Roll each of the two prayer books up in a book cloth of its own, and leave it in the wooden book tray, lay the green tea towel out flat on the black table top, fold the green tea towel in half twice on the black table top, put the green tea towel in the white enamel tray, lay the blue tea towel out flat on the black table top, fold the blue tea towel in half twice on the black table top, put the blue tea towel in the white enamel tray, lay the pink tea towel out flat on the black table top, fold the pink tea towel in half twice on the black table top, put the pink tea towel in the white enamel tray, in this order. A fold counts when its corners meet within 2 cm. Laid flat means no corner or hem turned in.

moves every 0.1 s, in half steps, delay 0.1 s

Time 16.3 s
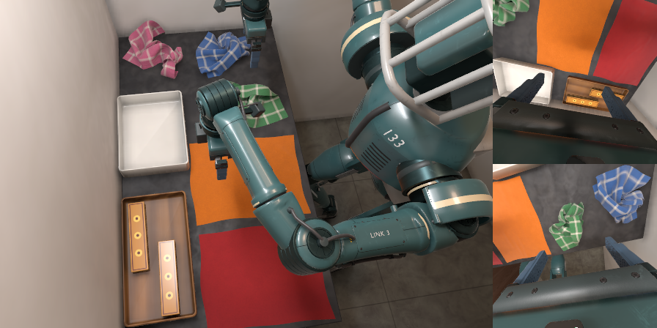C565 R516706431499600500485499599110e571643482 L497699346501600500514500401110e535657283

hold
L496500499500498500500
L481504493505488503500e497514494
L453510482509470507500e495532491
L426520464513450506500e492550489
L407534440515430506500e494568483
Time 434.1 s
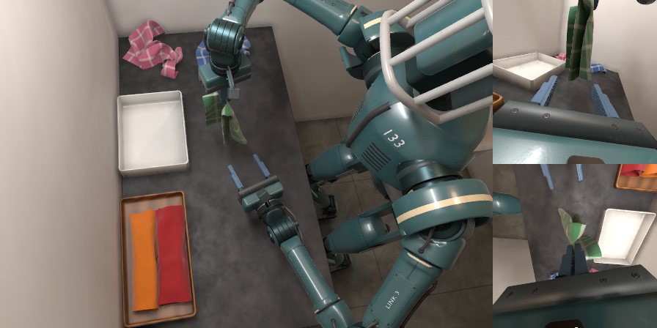C565 R499699385500600500410500456003e525664452 L512733359456506590590500544072e572715245

L496496517504500501519
L496494517504500501500
L495496519504500501507
L495498521
L495498519
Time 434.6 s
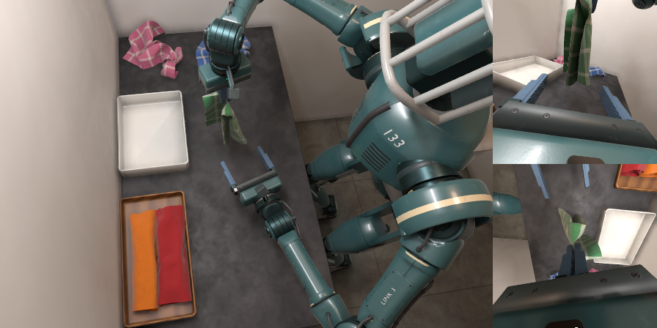C565 R499699385500600500410500456003e525664452 L511732364456502590590500544100e571720250

L493500521502500500500
L491500523
L488500528
L486502530500500502500
L486502532
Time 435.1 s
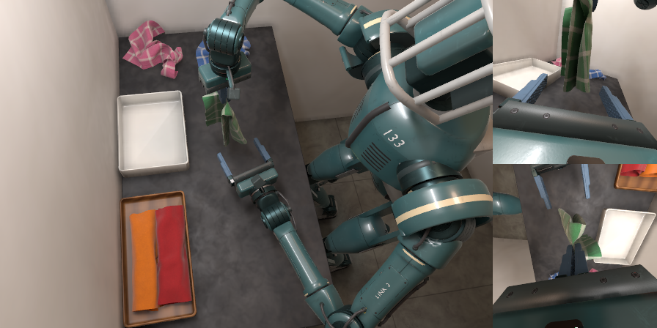C565 R499699385500600500410500456003e525664452 L508732371456501590590500544100e568724256

L484500532
L482500533502500500500
L482500533
L484502530
L483502526
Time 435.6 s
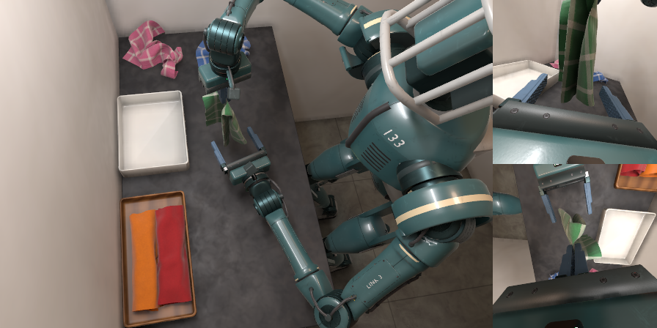C565 R499699385500600500410500456003e525664452 L504732379456500590590500544100e563728265

L485500524
L489500522
L492502515
L493502509500498500497
L495500505
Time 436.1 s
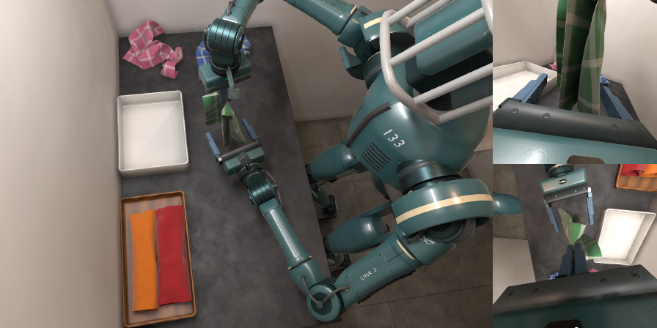C565 R499699385500600500410500456003e525664452 L500732385456500590590500544100e561729270

hold
hold
L500500500500500500492
L498500500
L498500500500500500489
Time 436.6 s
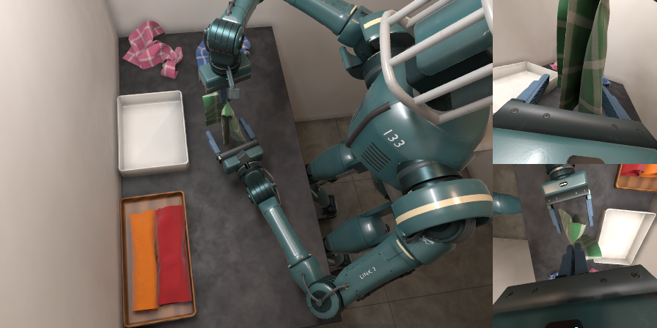C565 R499699385500600500410500456003e525664452 L500732386455500590590500545089e561729271

L498500500
hold
hold
L500500500500500500486
hold
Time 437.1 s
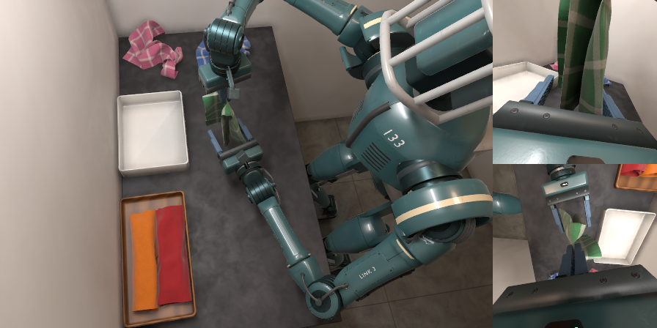C565 R499699385500600500410500456003e525664452 L499732386455500590590500545074e561729271

L498500500
hold
hold
hold
L500500502500500500486
hold
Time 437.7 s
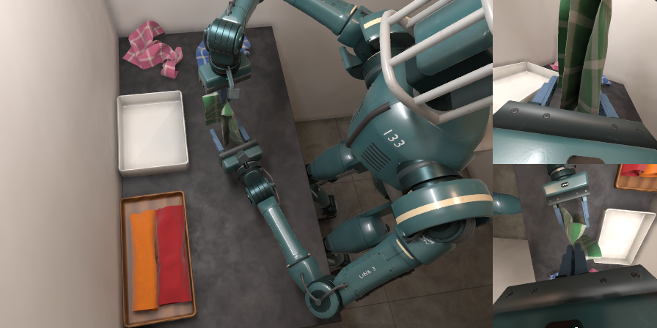C565 R499699385500600500410500456003e525664452 L499732386455500590590500545063e561729271

hold
hold
L500500500500500500487
hold
hold
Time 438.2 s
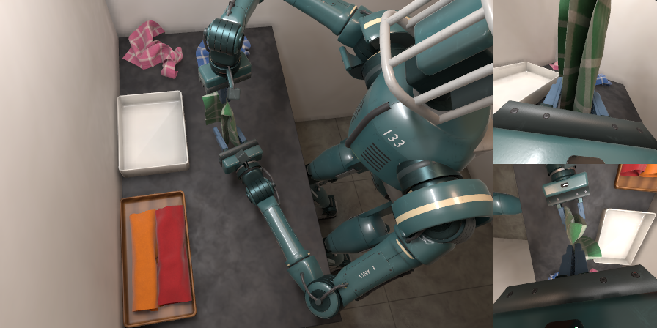C565 R499699385500600500410500456003e525664452 L499733386455500590590500545037e561729271

hold
hold
hold
hold
hold
hold
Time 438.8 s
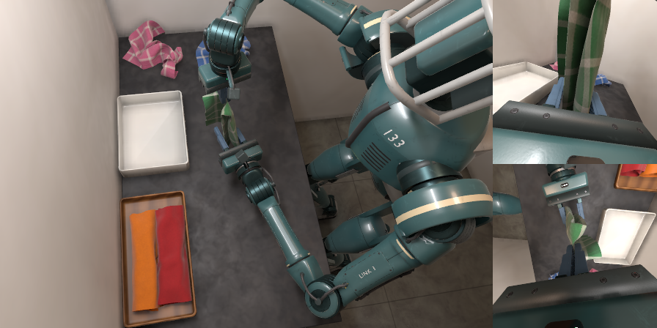C565 R499699385500600500410500456003e525664452 L499732386455500590590500545037e561729271

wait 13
L498500500
hold
L500500500
hold
hold
hold
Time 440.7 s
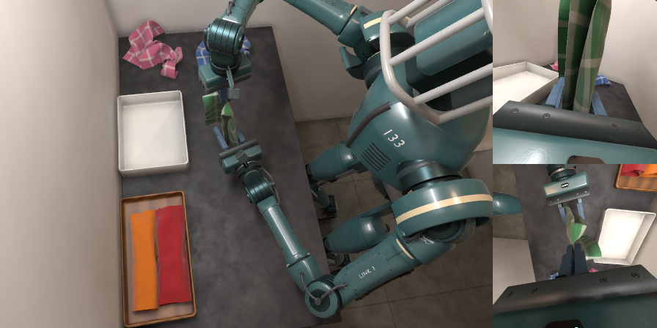C565 R499699385500600500410500456003e525664452 L499733386455500590590500545037e560729271

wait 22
L500500500500500500490
L500500500500500500490
L500500500500500500490
hold
hold
L500500500500500500495
hold
hold
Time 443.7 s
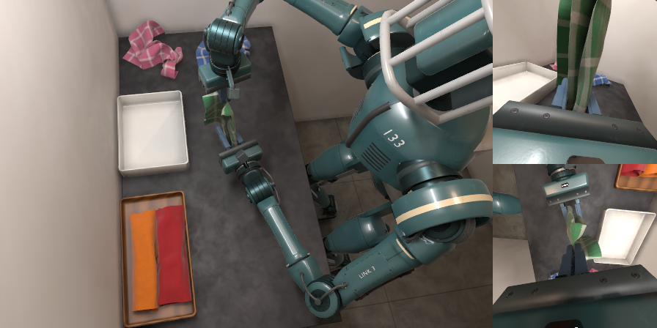C565 R499699385500600500410500456003e525664452 L499733386455500590590500545024e560729271

L500500500500500500492
hold
hold
hold
L498500500500500500497
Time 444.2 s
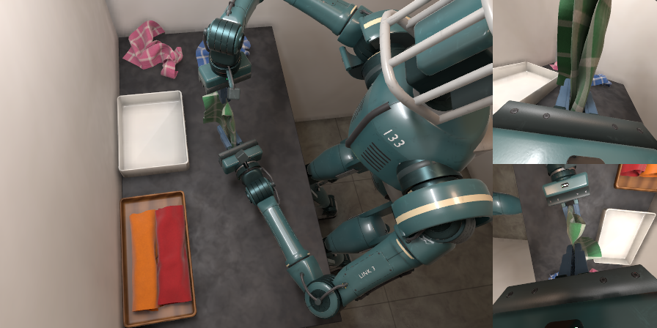C565 R499699385500600500410500456003e525664452 L499733386455500590590500545013e560729271

hold
L500500500
hold
hold
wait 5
L498500498500500500508
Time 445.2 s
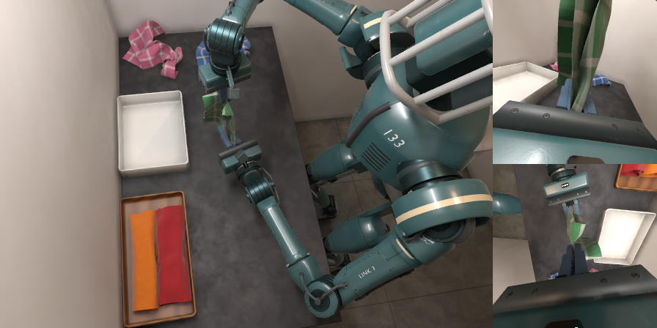C565 R499699385500600500410500456003e525664452 L499733386455500590590500545013e560729271

L494500499500500500518
L492500497
L490500497500500500512
L490500497
L492498499
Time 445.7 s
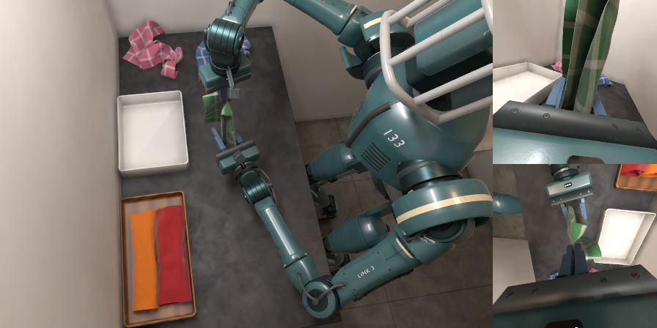C565 R499699385500600500410500456003e525664452 L496733385455500589589500545036e558726270

L494500501
L494500503
L495500505
L495500507
L495500509
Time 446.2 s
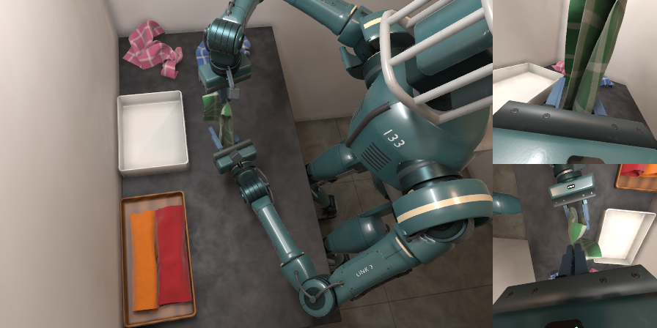C565 R499699385500600500410500456003e525664452 L495733386455500589589500545036e556724271

L495500511
L496500513
L494500513
L494500513
L496500513
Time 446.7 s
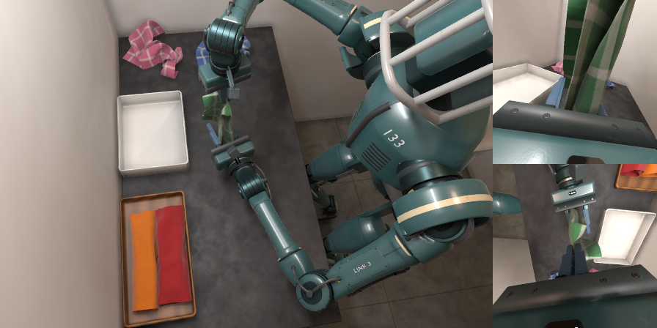C565 R499699385500600500410500456003e525664452 L494732389455500590590500545036e554725274

L495500511
L495500511
L497500510
L497500508
L499500504
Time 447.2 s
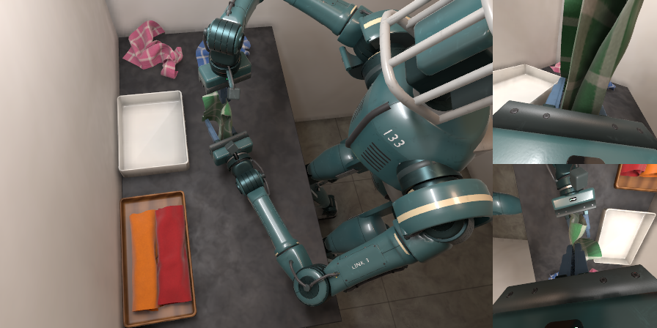C565 R499699385500600500410500456003e525664452 L493732392455500589589500545036e553725277

L499500504
hold
hold
hold
hold
hold
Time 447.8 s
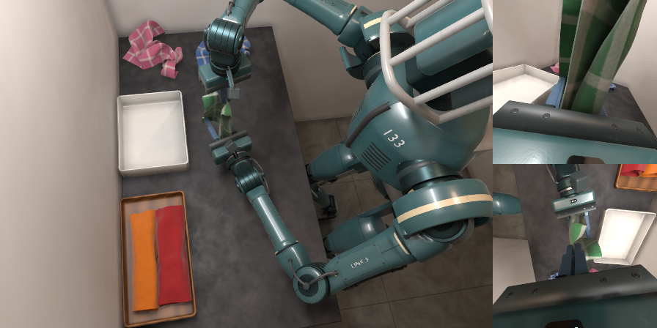C565 R499699385500600500410500456003e525664452 L492733393455500589589500545036e553725278

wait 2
L500500500500500500497
hold
L502500500
hold
L500500500500500500497
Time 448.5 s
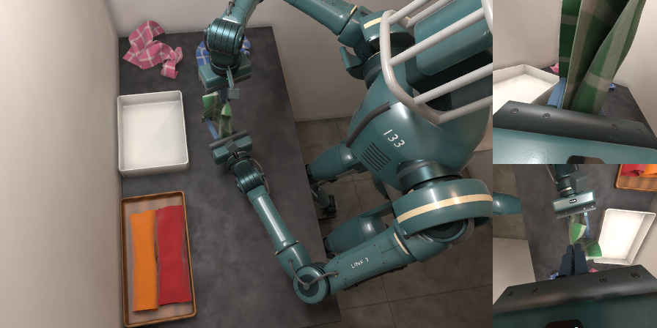C565 R499699385500600500410500456003e525664452 L493733393455500589589500545033e554726278

L500500500
L502500500500500500497
L504500499
L504500499500500500496
hold
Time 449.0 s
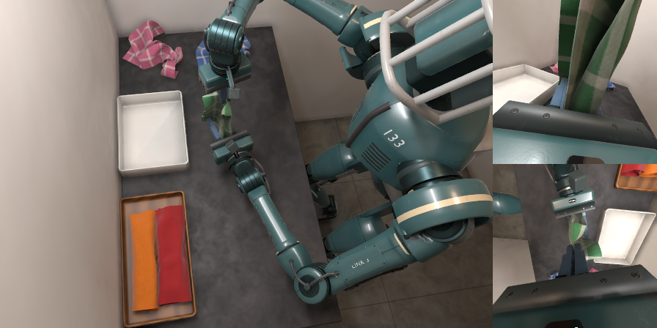C565 R499699385500600500410500456003e525664452 L493732393455500590590500545024e554726278

L502500502500500500496
L504500501
L504500501500500500496
L504500499
hold
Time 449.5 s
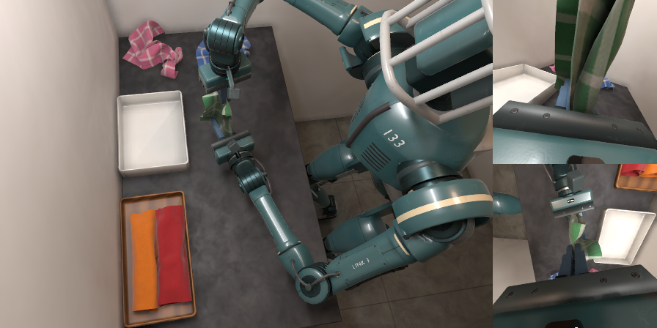C565 R499699385500600500410500456003e525664452 L494732393455500589589500545016e555727278

hold
L500500500500500500497
hold
hold
L502500500
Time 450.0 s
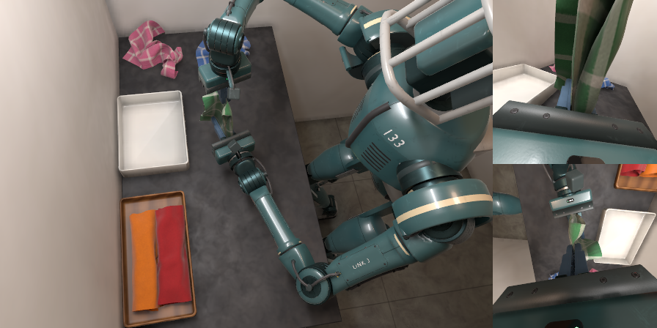C565 R499699385500600500410500456003e525664452 L494732393455500589589500545013e556728278

hold
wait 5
L500500500500500500512
hold
hold
hold
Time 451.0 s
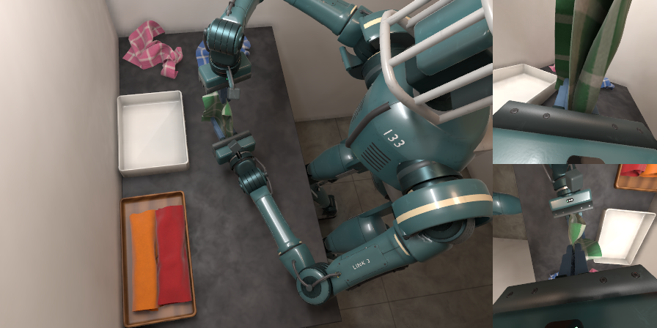C565 R499699385500600500410500456003e525664452 L495732393455500589589500545025e556728278

L502500500500500500519
hold
L504500499500500500528
hold
L504502499500500500519
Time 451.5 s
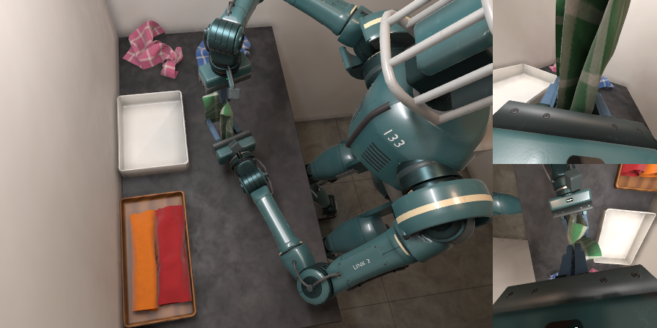C565 R499699385500600500410500456003e525664452 L495732393455500590590500545056e557729278

L504502497
L505500493
L510498486
L515500476
L521500463
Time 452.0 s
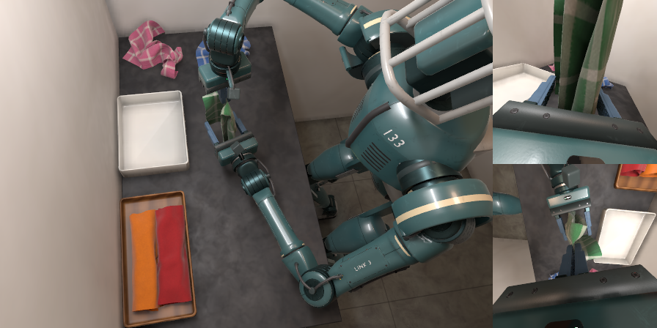C565 R499699385500600500410500456003e525664452 L497733391455500589589500545071e559730275

L525500450500502500503
L530500441
L531498435
L533500433
L529498433e530470437
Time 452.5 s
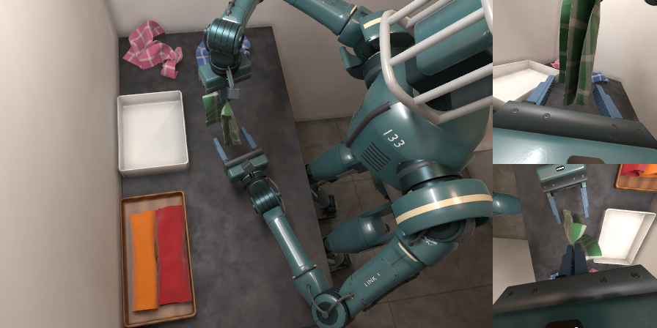C565 R499699385500600500410500456003e525664452 L505733375456500590590500544074e566724258

L528498438e527466444
L523500446e520462451
R500502500500504500500 L516500455e513464460
R502504498500508500500 L511500464e508470471
R501504496500512500500 L504502473500500498500e503474479
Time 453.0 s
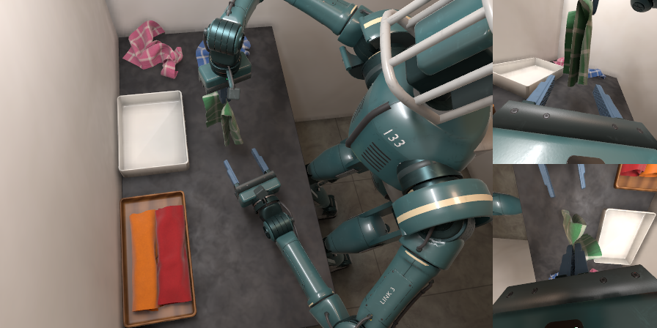C565 R499699385500600500409500458003e525664452 L511732360456500590590500544074e571715246

R503504494500516500500 L497502480497500496500
R503504494498520500500 L494506483493500493500
R503506494498524500500 L492508483490498489500
R503506492498526500500 L490510485490498485500
R505508489500528500500 L488510487490500483496
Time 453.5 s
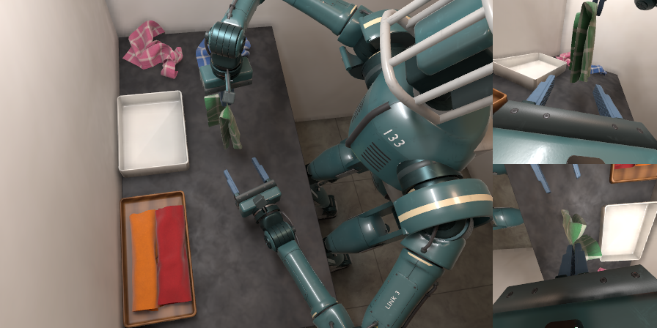C565 R500701383500600499403500475003e525664452 L510734355455508589589496545074e571709242

R505508489500530500500 L486510488488498484500
R507508489498530498500 L484512486485498482494
R507508489498532498500 L486512488485498480500
R505508489498532500500 L484510486485496480500
R504510487498530500500 L486510486485496480500
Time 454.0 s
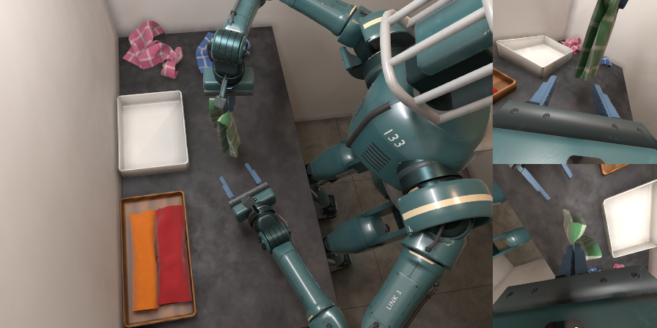C565 R501703380500600498400500503003e524664451 L506737351457527586587486548067e566700241

R506508485498528498500e497496492 L486508484485496482496
R508508483498526498500e497494492 L488508484487496482500
R507508481498528498500 L489508481487494482500
R509510477498528498500 L491506479486494484500
R508510473498530498500 L493504475486496484496
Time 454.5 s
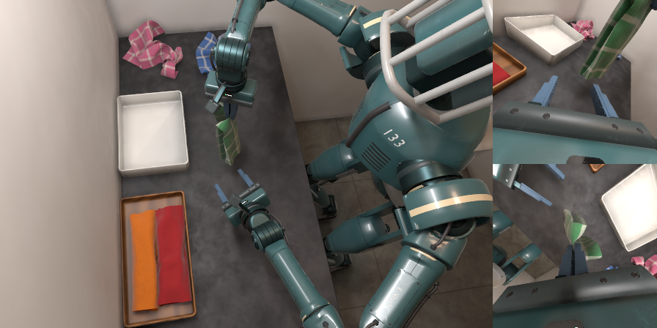C565 R503706375501600495405502532003e523664448 L503740346460546579581477554063e562690241

R510510468498530498500 L492504473488494484500e490456499
R510510466498530498500 L492504471488494484500e494462499
R511510464498532498500 L494504469485494482500
R511510462498532498500 L493504467486494484496
R511512462498530498500 L493504467486492484500
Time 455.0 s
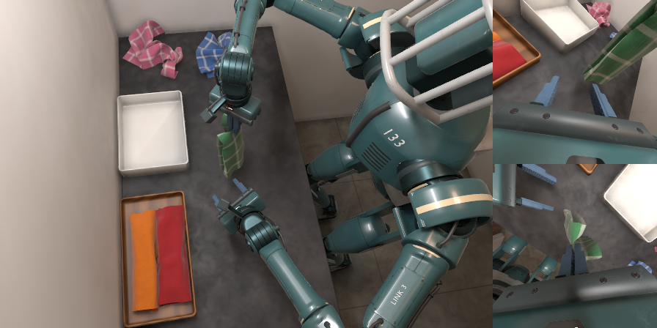C565 R506708365501600493419505558003e520664442 L501741338465562570574472562055e560681241

R511512464497530496500 L493504467486492484500
R511510464495528497500 L495502466484492484500
R509508464496528499500 L495502464484492486497
R510508468498526498500e495492478 L495502464486492486500
R510508468497524496500 L495500464486492486500
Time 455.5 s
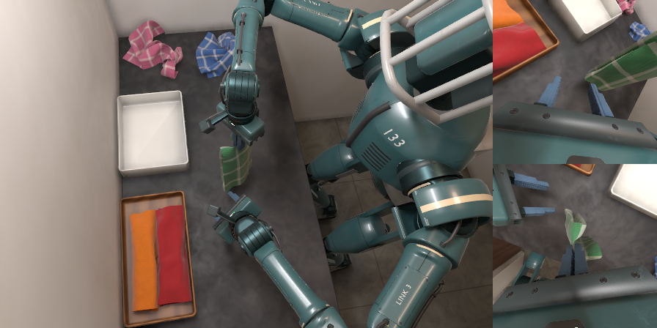C565 R509711357501600490435508576003e518664435 L500742329469575559565471570052e561676240

R508508471497524496500 L497498466486492486500
R508508471497524496500 L497496464486490486496
R508508473498522498500 L499494460484490486500
R508508471498522498500 L498492458484490486500e502472500
R508508471495524497500 L498490458484490486500
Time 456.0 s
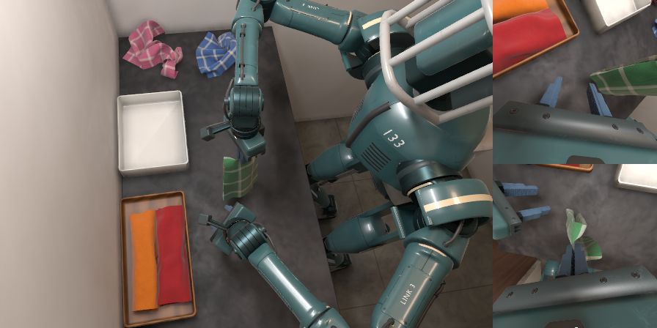C565 R511713349502599488454511588003e516664429 L499741319476586546555473579048e561671240

R508508471495522497500 L498490458484490486496
R508508473497520496500 L498490458484490486500
R508508473497520496500 L498490458484490488500
R507506475498520498500 L499488462484490490500
R505506479498518498500 L499488466486492490497
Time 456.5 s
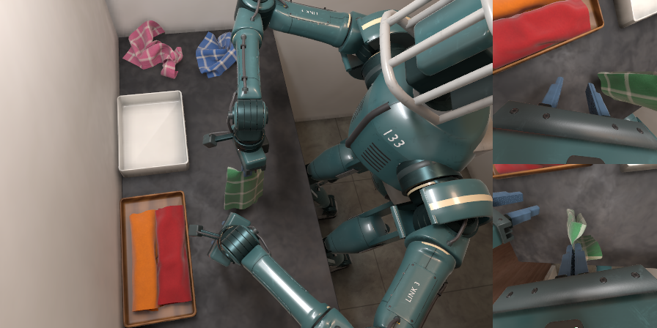C565 R513715341503599485473515595003e515666423 L499738307483594531544479587044e561666241

R505504481497514496500 L500490468489492491500
R506504483497512496500 L500492472489494493500
R504502485498510498500 L501494478491496495500
R503502492500506500500 L500496488494496497500
L499498494
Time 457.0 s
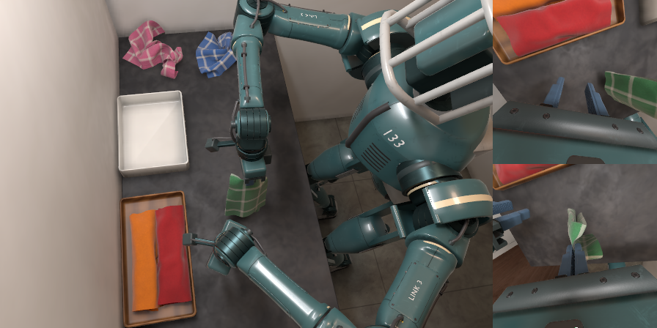C565 R515716336503598483485517597003e515666420 L499735300488597521538485591041e561664241

hold
hold
hold
hold
hold
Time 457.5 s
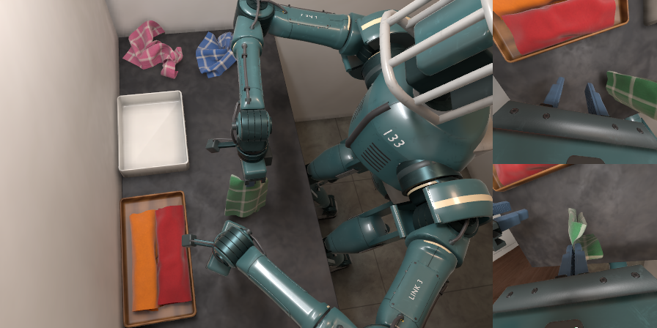C565 R515717336502599483485517597003e515666420 L499735300488597520537486592041e561663241

hold
hold
hold
hold
hold
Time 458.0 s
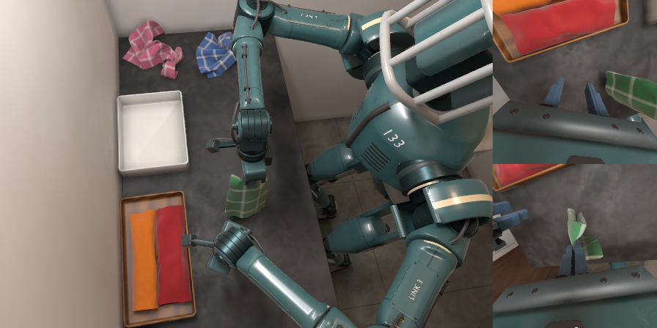C565 R515717336502599483485517597003e515666420 L499735300488597520537486592041e561663241

hold
hold
hold
hold
hold
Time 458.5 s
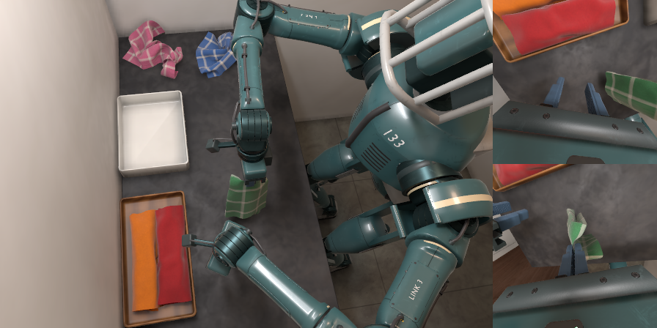C565 R515717336502599483485517597003e515666420 L499735300488597520537486592041e561663241

hold
hold
R498504502498502498500
R499506504
R499508508
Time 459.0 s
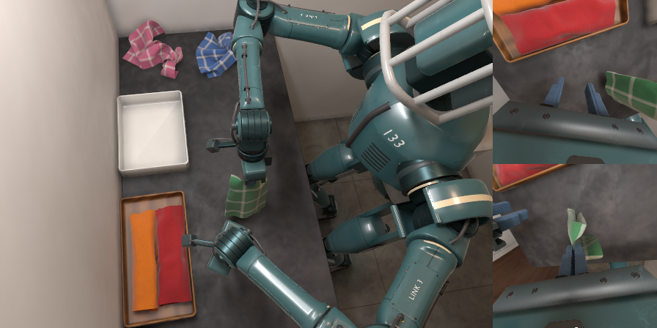C565 R515717337503598482486518597003e515667421 L499735300488597520537486592041e561663241

R499510510496500501500
R497510510
R498510512496500499500
R498510516496500499500
R497508523496500499500
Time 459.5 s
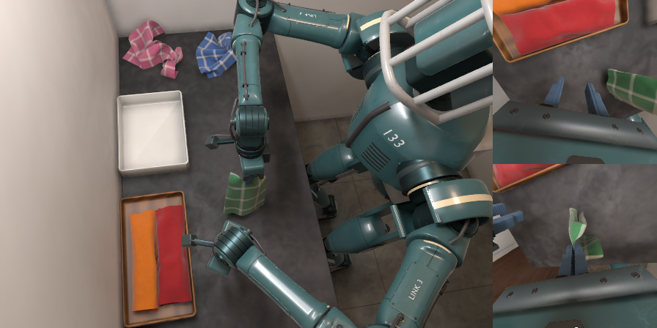C565 R514720340503598479486521597003e515669426 L499735300488597520537486592041e561663241

R496506529496500499500
R496504531496500499500e507504539
R495506535496500499500e510504543
R495508537496500499500e512506543
R495508537496500499500
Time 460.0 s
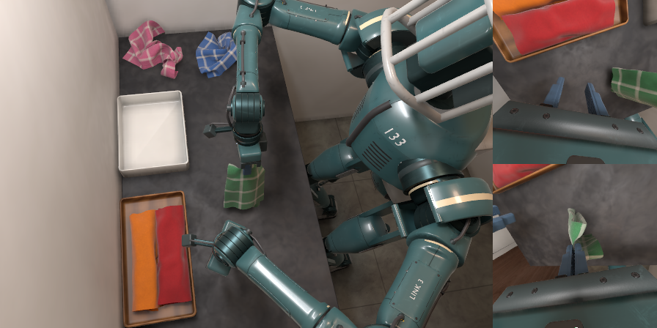C565 R513722349505597475486526596003e517671437 L499736300488597520537486592041e561663241

R495506535496500501500
R496508533496500501500
R496508531496500499500
R496508531496500499500
R494510531496502499500
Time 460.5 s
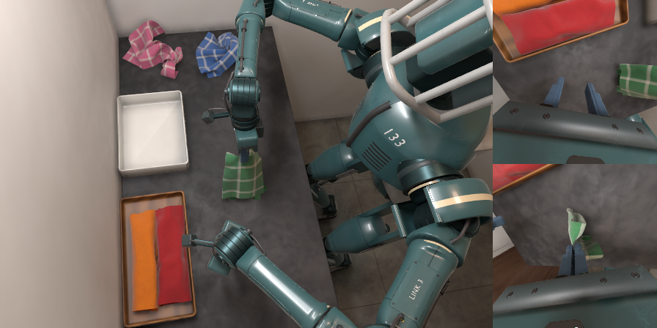C565 R512724357505596471486529595003e521674448 L499735300488597520537486592041e561663241

R494512531494502499500
R496512531
R496512529496500501500
R496514527496500499500
R498516527494500499500
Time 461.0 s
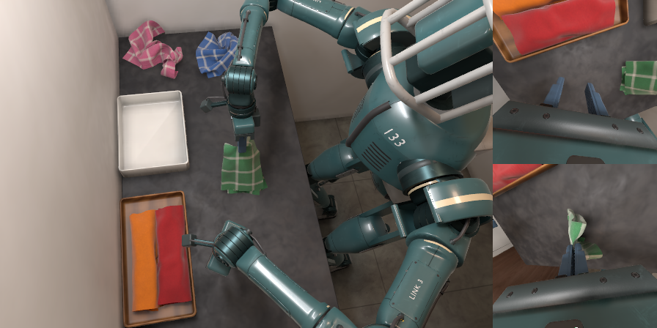C565 R510727366505594467487534593003e526677457 L499735300488597520537486592041e561663241

R497516525494500499500
R497518525496500499500
R497522523496500499500
R497522523494500499500
R497524523494500499500
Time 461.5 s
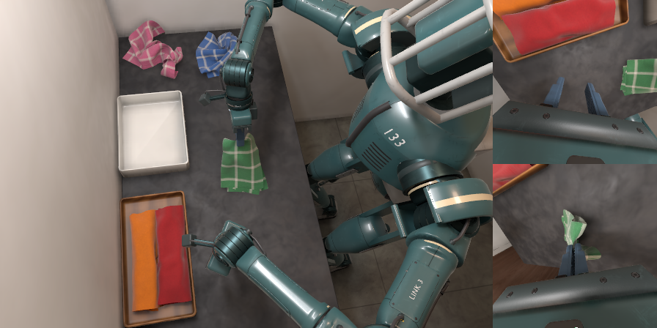C565 R509732372506592462487538591003e532681464 L499735300488597520537486592041e561663241

R497524521494500499500
R497526521494500499500
R497526521494500501500
R498528518494500501500
R498530516494500499500
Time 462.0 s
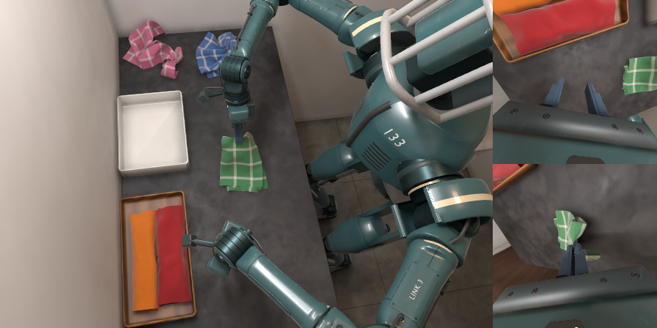C565 R508739378506590457487544589003e537684469 L499735300488597520537486592041e561663241

R498532518494500499500
R498532518494500499500
R498530516494500499500e512502511
R498530514494500499500e512504511
R498528514 L500500500
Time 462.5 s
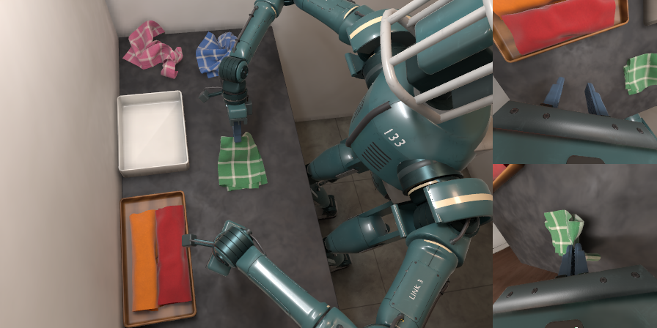C565 R508748382508587452487549586003e541687472 L499735300488597520537486592041e561663241

R498526514496500499500
R498524514494500499500
R498524514
R500522512496500501500
R500522512496500501500
